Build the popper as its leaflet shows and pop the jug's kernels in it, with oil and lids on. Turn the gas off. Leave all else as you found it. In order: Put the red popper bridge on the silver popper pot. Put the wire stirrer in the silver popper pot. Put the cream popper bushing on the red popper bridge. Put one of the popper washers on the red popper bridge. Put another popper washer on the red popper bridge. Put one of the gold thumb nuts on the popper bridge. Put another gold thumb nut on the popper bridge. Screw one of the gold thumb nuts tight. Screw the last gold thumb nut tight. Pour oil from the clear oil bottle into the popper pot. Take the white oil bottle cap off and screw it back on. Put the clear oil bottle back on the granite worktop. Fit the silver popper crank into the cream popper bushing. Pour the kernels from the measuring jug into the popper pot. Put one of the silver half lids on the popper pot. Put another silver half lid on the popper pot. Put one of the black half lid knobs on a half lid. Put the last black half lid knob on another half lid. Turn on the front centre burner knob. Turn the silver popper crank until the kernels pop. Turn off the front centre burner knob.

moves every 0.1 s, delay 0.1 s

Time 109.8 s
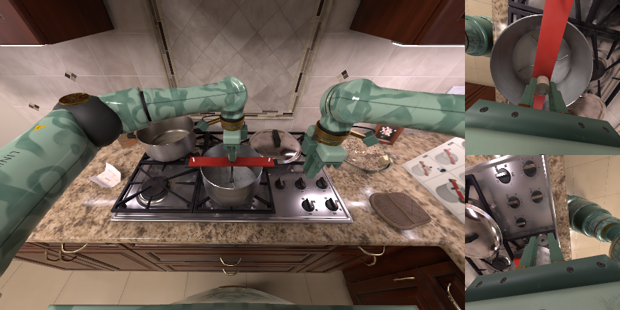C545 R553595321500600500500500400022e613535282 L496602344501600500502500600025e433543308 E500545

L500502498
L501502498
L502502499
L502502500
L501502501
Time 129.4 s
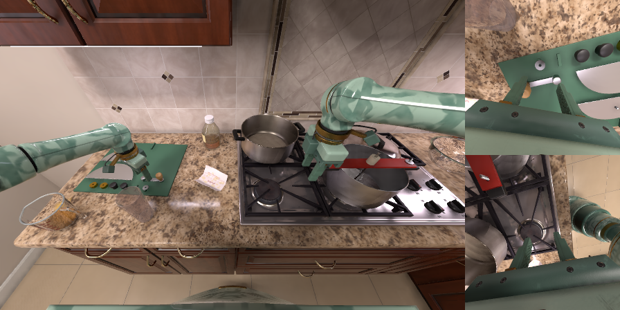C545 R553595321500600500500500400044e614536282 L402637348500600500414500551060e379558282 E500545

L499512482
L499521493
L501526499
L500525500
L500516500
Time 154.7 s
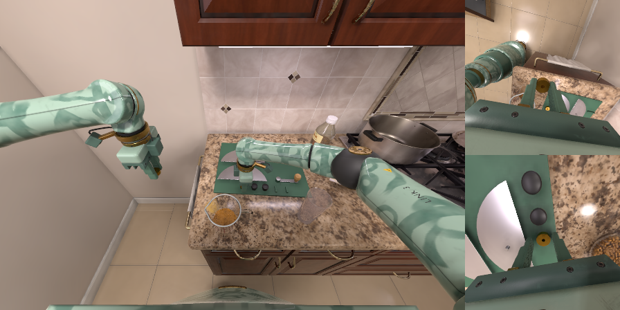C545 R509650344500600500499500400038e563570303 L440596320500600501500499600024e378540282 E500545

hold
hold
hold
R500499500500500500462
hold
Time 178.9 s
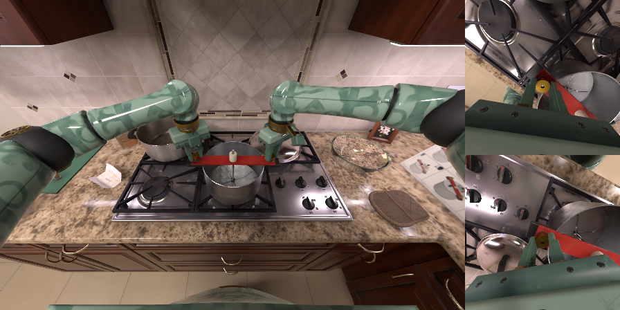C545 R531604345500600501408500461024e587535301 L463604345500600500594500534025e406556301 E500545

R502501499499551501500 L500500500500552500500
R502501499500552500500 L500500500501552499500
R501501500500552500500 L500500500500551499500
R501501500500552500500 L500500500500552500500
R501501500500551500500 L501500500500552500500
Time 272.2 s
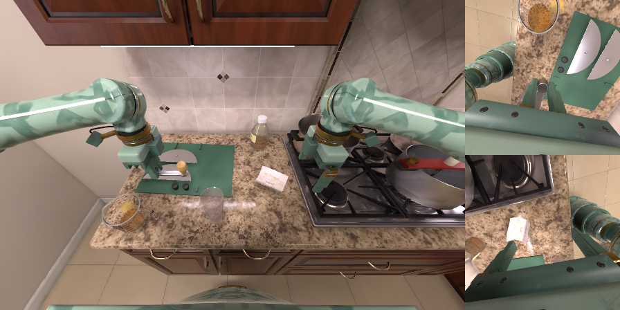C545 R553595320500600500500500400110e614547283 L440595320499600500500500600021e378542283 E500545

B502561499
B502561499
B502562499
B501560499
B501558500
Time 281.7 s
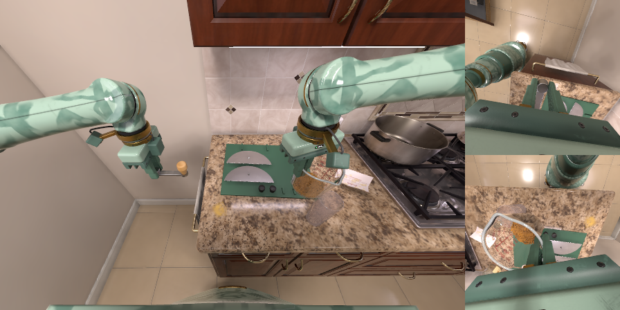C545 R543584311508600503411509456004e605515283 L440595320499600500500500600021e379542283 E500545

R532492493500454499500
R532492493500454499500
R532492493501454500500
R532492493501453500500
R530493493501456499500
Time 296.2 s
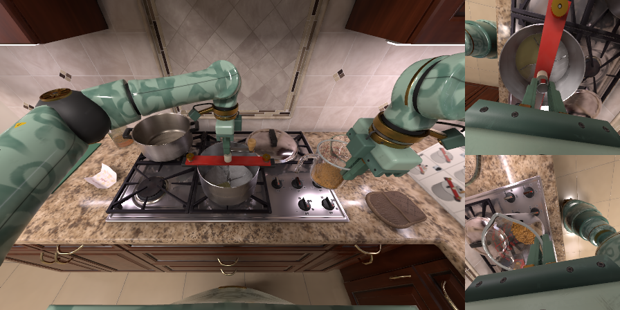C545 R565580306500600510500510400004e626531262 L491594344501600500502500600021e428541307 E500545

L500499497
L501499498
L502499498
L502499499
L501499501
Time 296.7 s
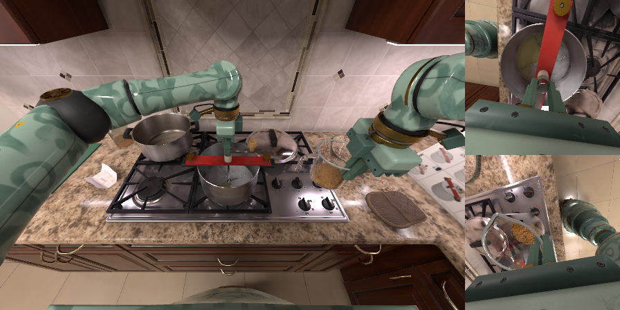C545 R565580306500599510500510401004e626531262 L492594343500600500502500600021e429541307 E500545

L500499502
L499499501
L498500500
L498500499500500500500
L499499498
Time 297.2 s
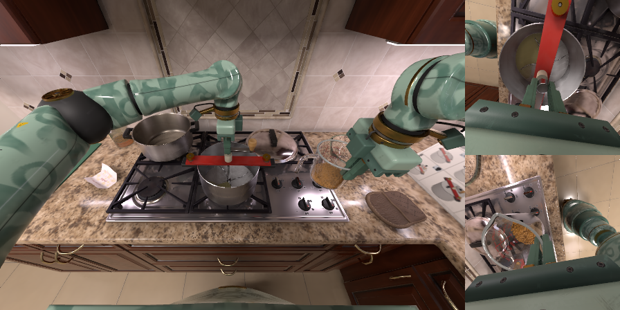C545 R565580306500599510500510401004e626531262 L492594344500600500502500600021e429541307 E500545

L499500498
L499501498
hold
hold
hold
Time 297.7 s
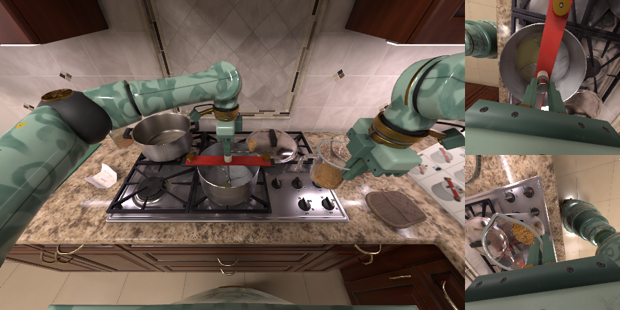C545 R565580306500599510500510401004e626531262 L492595344500600500502500600021e429541307 E500545

hold
L500503499
L500506499
L499507499
L499507499
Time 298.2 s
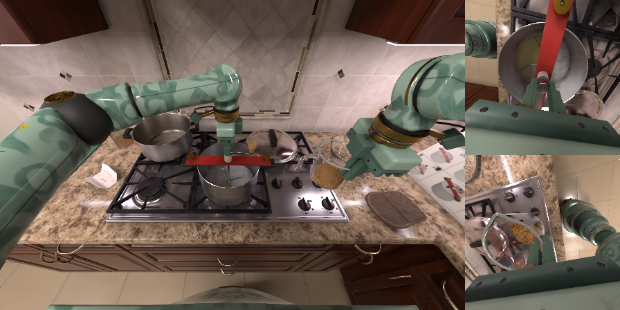C545 R565580306500599510500510401004e626531262 L492597344500600500502500600021e429542307 E500545

L499508499
L499511499
L499514499
L499516499
hold
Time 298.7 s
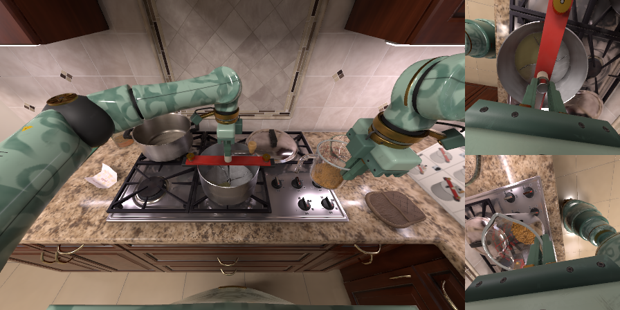C545 R565580307500599510500510401004e626531263 L492597345501600501502499600021e429543308 E500545

L498516499
hold
hold
hold
L498512499
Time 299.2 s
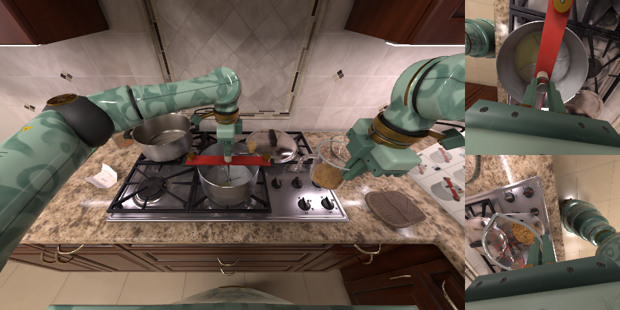C545 R565580307500599510500510401004e626531263 L492597345501600501502499600021e429543308 E500545

L499508499
L499504499
L499500499499500501529
hold
L499499499
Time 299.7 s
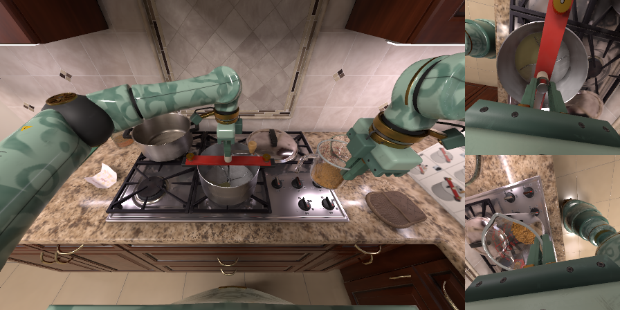C545 R565580306500600510500510400004e626531262 L492597344500600500502500600050e429542307 E500545

hold
L500496499
L500483499
L497468498
L486464493
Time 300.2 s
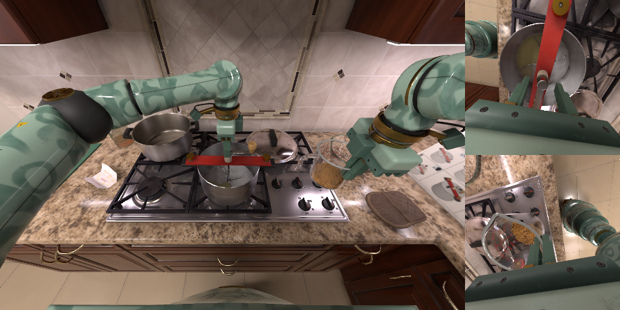C545 R565580306500600510500510400004e626531262 L491590344500600500502500600050e429538307 E500545

L473470487
L460482482
L450494478
L446500476
L446500475e447505479
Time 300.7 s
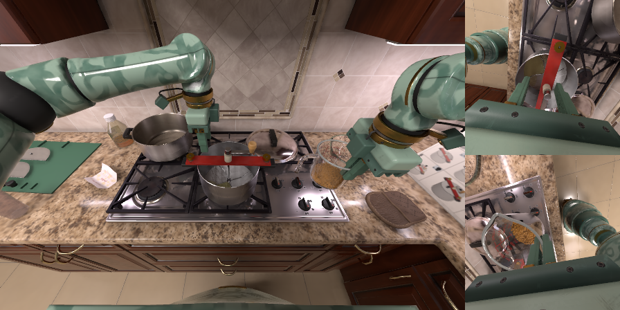C545 R566580306500600510500510400004e626531262 L471582335501600501502499600050e406532301 E500545

L446500475
L445501475499499501500
L445500475
L449500476
L468500485
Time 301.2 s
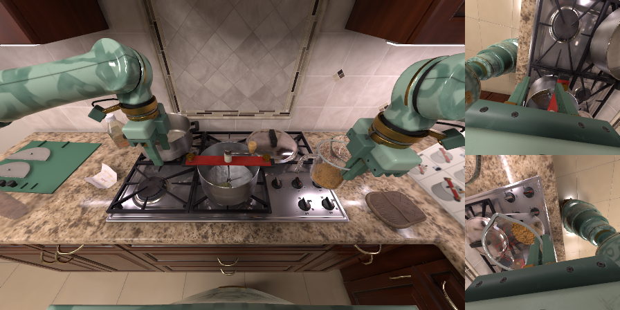C545 R566580306500600510500510400004e626531262 L443582322500600501501499600050e381535285 E500545

L488500494
hold
hold
hold
hold
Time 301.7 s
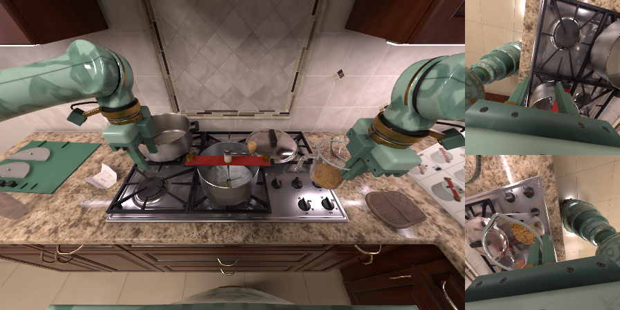C545 R565580306500600510500510400004e626531262 L440582321500600500501500600050e379535283 E500545

hold
L500500499
hold
hold
hold
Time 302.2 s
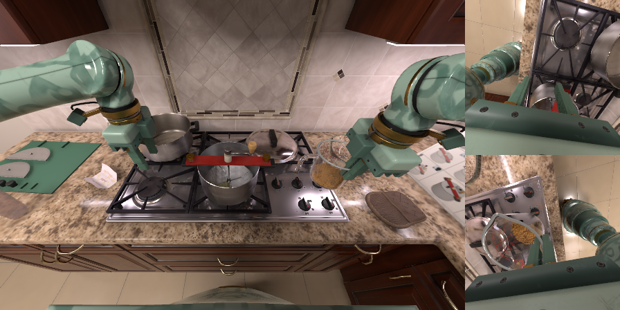C545 R565580306500599510500510401004e626531262 L440582321500600500501500600050e379535283 E500545

hold
hold
hold
hold
hold
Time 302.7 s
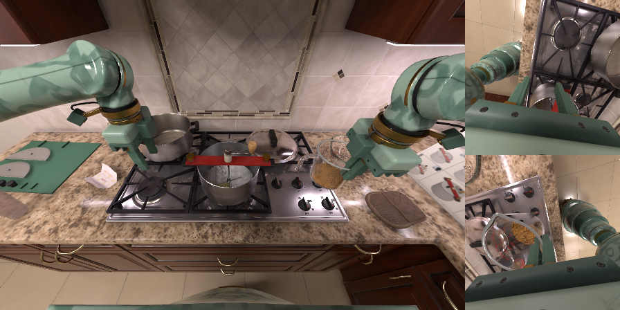C545 R565580306500599510500510401004e626531262 L440582321500600500501500600050e379535283 E500545

hold
hold
hold
hold
hold
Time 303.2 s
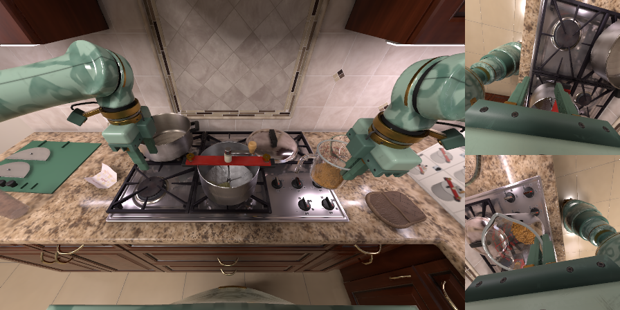C545 R565580306500599510500510401004e626531262 L440582321500600500501500600050e379535283 E500545

hold
hold
hold
hold
hold
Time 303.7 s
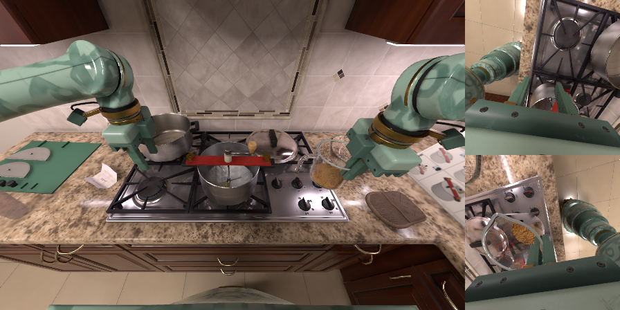C545 R565580306500599510500510401004e626531262 L440582321500600500501500600050e379535283 E500545

hold
hold
hold
hold
hold
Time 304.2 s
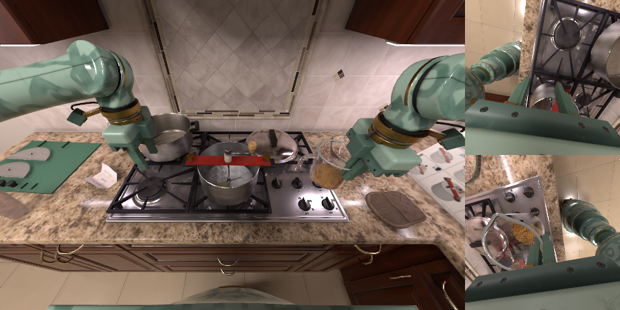C545 R565580306500599510500510401004e626531262 L440582321500600500501500600050e379535283 E500545

hold
hold
hold
hold
hold
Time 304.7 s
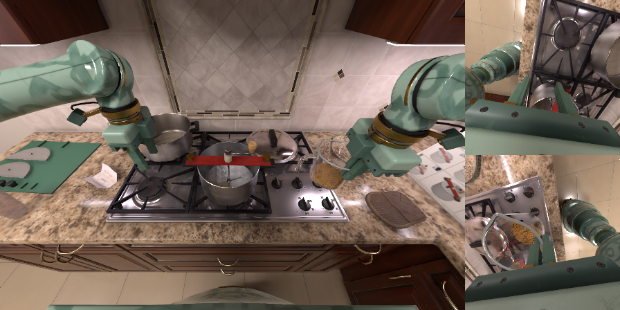C545 R565580306500599510500510401004e626531262 L440582321500600500501500600050e379535283 E500545

hold
hold
hold
hold
hold
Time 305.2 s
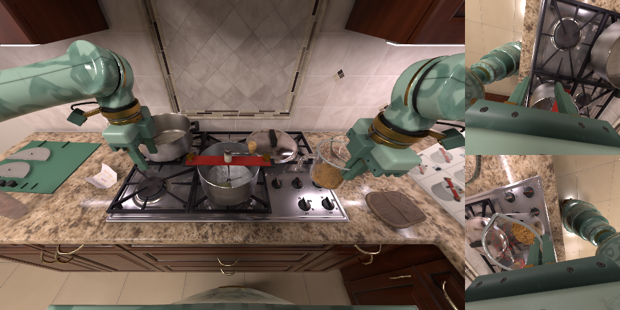C545 R565580306500599510500510401004e626531262 L440582321500600500501500600050e379535283 E500545

R496498499
R479497498
R461496498501501500500
R451495498
R449495498501502500500
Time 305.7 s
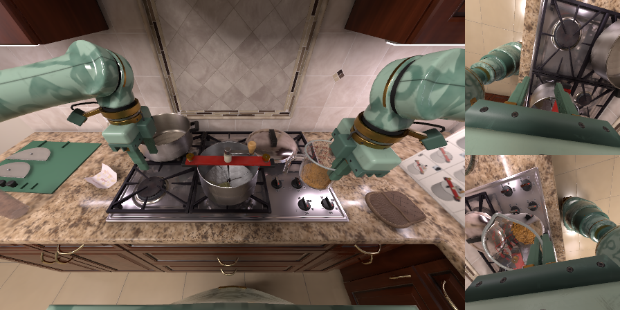C545 R552580306500600510499510400004e618526274 L440582321499600500501500600050e379535283 E500545

R450496498
R451496498502501500500
R450496497502501500500
R450495498502502501500
R450495498501502501500
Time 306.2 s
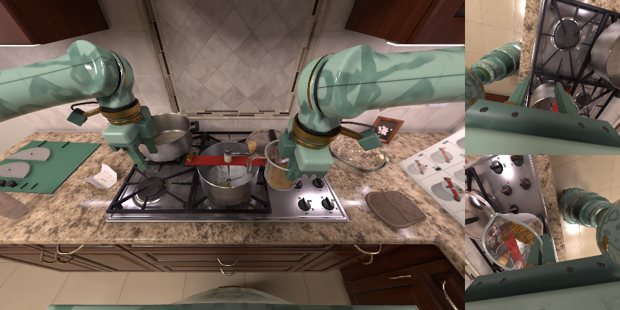C545 R525579305501599511496511401004e596517291 L440582321499600500501500600050e379535283 E500545

R450495498
R450496498502501500500
R450496498502502500500
R450495498
R449495498502501501500
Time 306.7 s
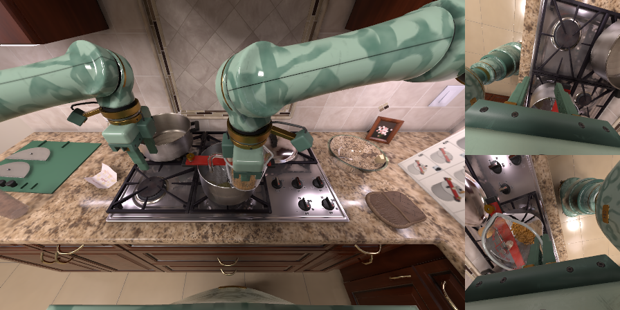C545 R499578304502599510494510401004e568511299 L440582321499600500501500600050e379535283 E500545

R449495499502502503500
R451496500502502506500
R459497503503501513500
R467498505504500518500
R476499506504500521500
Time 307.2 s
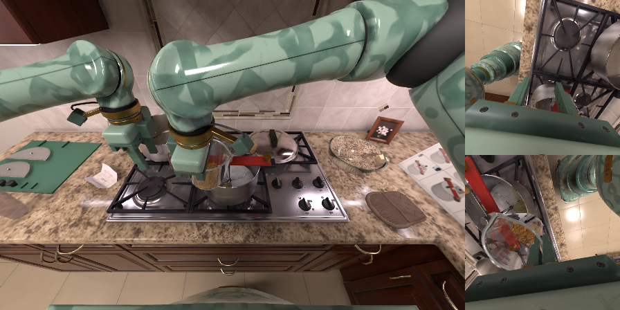C545 R475577305486598513490512401004e554515302 L440582321500600500501500600050e379535283 E500545

R482498506504500520500
R490498504502501512500
R496497501501501504500
hold
R501497500502500501500
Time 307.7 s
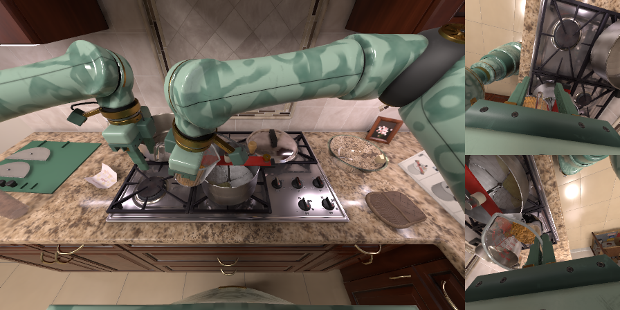C545 R470577307469594516487512402004e558521304 L440582321500600500501500600050e379535283 E500545

hold
hold
hold
hold
hold
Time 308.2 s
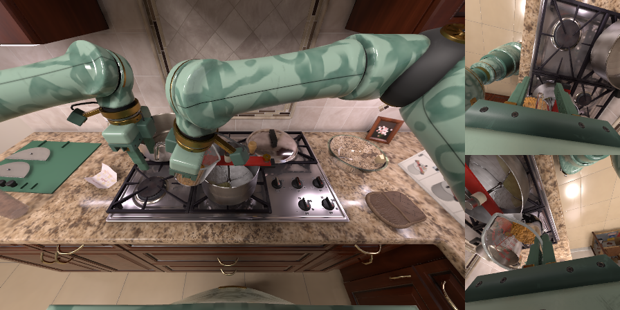C545 R470577307469594516487513402004e559521304 L440582321500600500501500600050e379535283 E500545

R496499503502500509500e512516504
R492499506503500517500
R494499507503500521500
R497499507503500521500
R499499506504500521500
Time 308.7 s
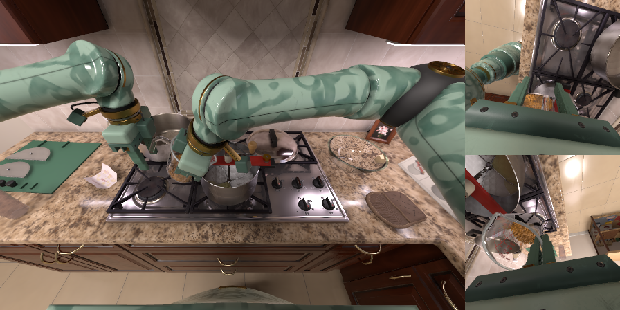C545 R467578310444581519484512402004e569535306 L440582321500600500501500600050e379535283 E500545

R501500506504500521500
R503500506503500521500
R505501506503500520500
R506501505503500517500
R506501504503500515500
